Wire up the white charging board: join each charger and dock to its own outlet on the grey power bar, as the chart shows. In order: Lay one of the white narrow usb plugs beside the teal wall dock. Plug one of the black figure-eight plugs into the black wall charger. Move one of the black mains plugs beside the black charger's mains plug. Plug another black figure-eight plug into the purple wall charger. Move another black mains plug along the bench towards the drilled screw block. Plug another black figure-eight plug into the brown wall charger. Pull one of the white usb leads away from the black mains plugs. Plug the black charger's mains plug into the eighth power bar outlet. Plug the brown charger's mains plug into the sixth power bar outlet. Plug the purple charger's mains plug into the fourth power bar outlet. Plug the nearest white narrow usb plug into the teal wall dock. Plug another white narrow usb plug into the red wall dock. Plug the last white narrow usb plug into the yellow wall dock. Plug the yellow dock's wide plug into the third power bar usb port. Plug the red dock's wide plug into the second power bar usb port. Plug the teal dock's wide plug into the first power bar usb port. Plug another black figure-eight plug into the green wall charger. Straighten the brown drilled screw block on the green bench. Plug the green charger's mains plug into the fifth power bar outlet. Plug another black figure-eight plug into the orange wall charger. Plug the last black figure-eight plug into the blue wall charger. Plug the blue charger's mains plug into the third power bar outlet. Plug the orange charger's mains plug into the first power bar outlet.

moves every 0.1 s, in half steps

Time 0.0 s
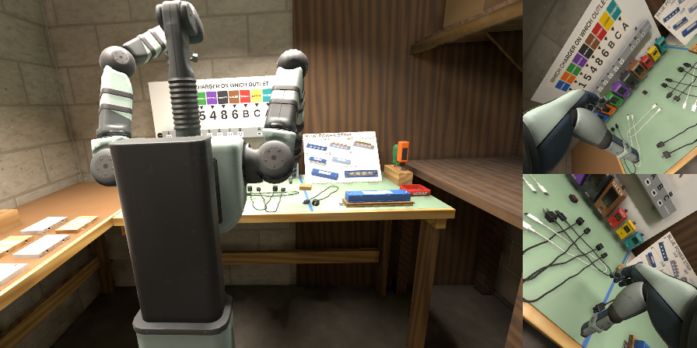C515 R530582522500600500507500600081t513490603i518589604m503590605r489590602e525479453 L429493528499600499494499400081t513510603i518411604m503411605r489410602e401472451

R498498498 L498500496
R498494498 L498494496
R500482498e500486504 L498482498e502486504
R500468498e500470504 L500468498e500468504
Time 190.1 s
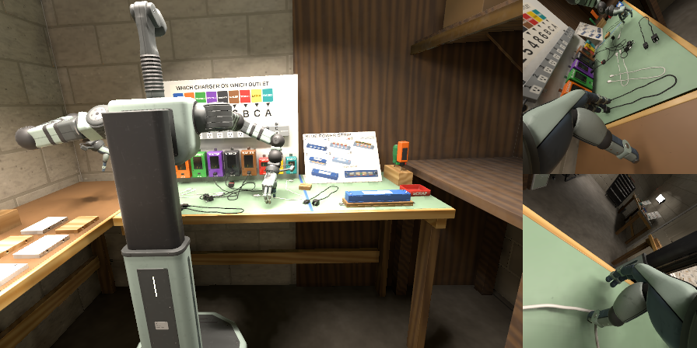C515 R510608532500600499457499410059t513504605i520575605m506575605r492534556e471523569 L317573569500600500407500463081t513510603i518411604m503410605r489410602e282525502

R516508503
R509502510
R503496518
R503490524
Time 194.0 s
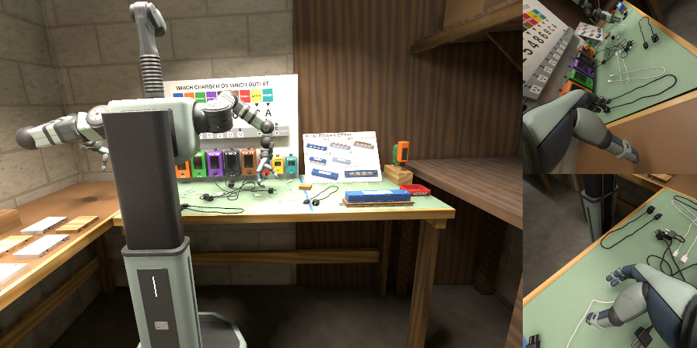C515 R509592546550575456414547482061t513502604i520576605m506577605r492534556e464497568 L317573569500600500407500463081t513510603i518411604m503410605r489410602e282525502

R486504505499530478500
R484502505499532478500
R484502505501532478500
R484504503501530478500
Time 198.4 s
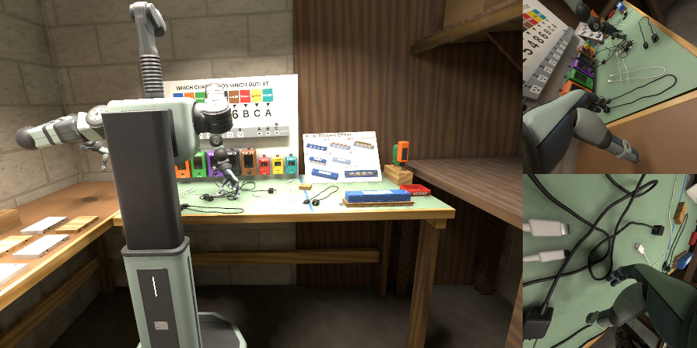C515 R456607553470576443589544511061t513502604i520576605m506577605r492534556e450489565 L317573569500600500407500463081t513510603i518411604m503410605r489410602e282525502

R478502495507534484500
R478502493507534486500
R478500493507534486500
R478500493505534486500
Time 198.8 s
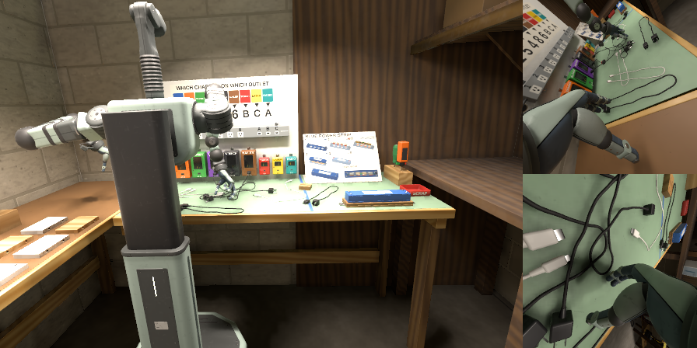C515 R451608552466582455594534490061t513502604i520576605m506577605r492534556e450490565 L317573569500600500407500463081t513510603i518411604m503410605r489410602e282525502

R480500495505534484500
R480498495505534484500
R482498495505534486500
R482498493505534486500
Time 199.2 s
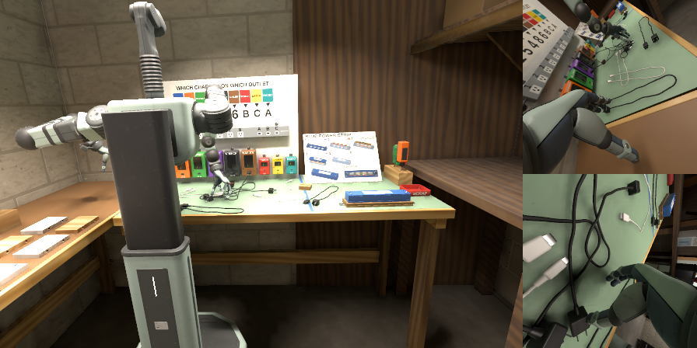C515 R447608552465587466592524468061t513502604i520576605m506577605r492534556e450491565 L317573569500600500407500463081t513510603i518411604m503410605r489410602e282525502

R484498493503534486500
R484496493503534486500
R486496495503536486500
R488496495503536486500
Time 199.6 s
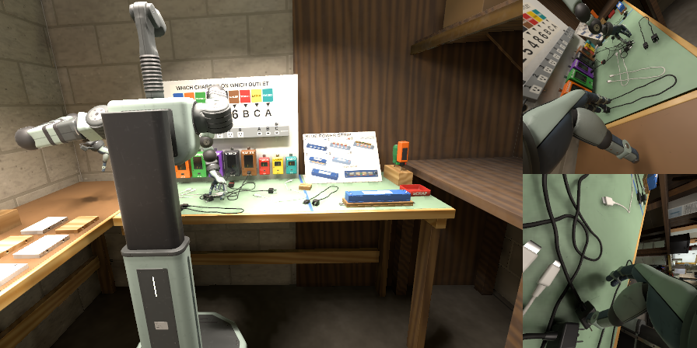C515 R443607551468592477583516446061t513502604i520576605m506577605r492534556e452492566 L317573569500600500407500463081t513510603i518411604m503410605r489410602e282525502

R488496495501534484500
R490498495501534484500
R490498495501534486500
R492498494501534486500
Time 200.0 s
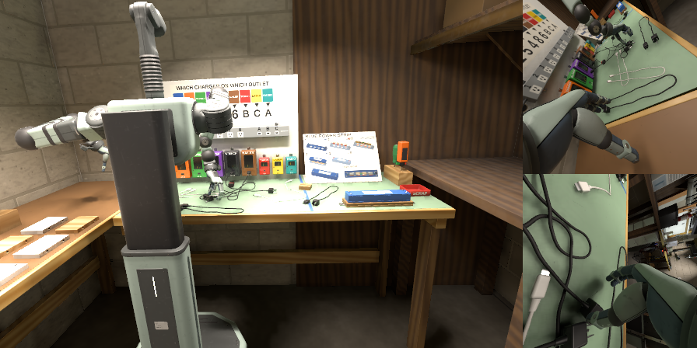C515 R441607551473595485568508427061t513502604i520576605m506577605r492534556e454493567 L317573569500600500407500463081t513510603i518411604m503410605r489410602e282525502

R492496494499534484500
R494498496499534484500
R494500496499532484500
R498512496499522490500
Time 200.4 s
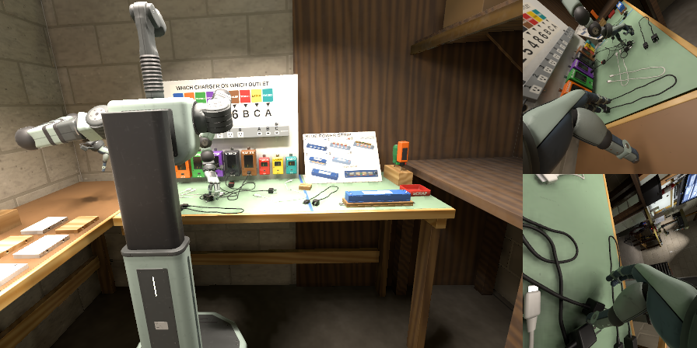C515 R440607551481598490552501414061t513502604i520576605m506577605r492534556e457496568 L317573569500600500407500463081t513510603i518411604m503410605r489410602e282525502

R502522498
R512518493
R520508491
R527502489
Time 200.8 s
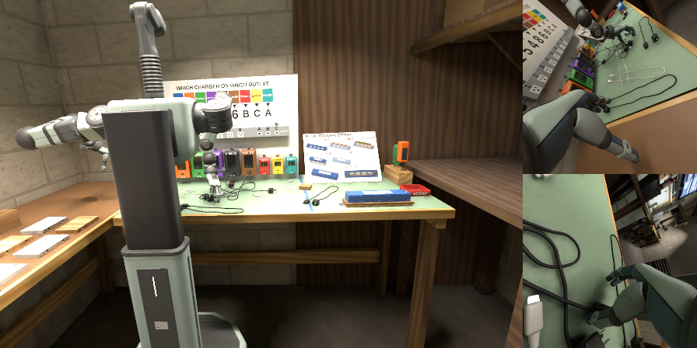C515 R442610550482598490548500412061t513502604i520576605m506577605r492534556e459499568 L317573569500600500407500463081t513510603i518411604m503410605r489410602e282525502

R529502486
R529500486
R525496489
R514476495
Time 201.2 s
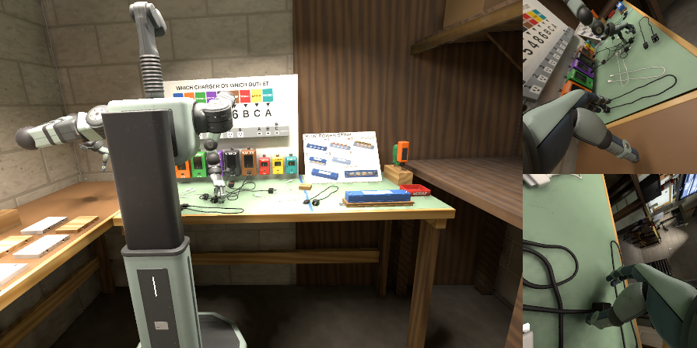C515 R447610548482598490548500413061t513502604i520576605m506577605r492534556e462498568 L317573569500600500407500463081t513510603i518411604m503410605r489410602e282525502

R498456504500498502500
R485456519496494504500
R478470535492488508500
R472478545493486512500
